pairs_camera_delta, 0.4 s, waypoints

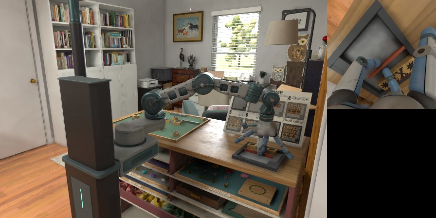R 463 198 1070, 1 95 31, 64 -25 73, 16, tips 0 -17 158, 122 0 140, 0 18 158, -123 0 139. Base. Camera 500, -1 -97 -26

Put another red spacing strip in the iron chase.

position x=-7 y=-25 z=-35 rotation rx=-4.2 ry=+13.0 rz=+0.5 grip=-1 thumb thumb_x=+0 thumb_y=-1 thumb_z=+0 index index_x=+1 index_y=+0 index_z=-2 middle middle_x=+0 middle_y=+0 middle_z=+0 ring ring_x=+0 ring_y=+0 ring_z=-1 | base forward=+0 left=+0 turn_left=+0.0
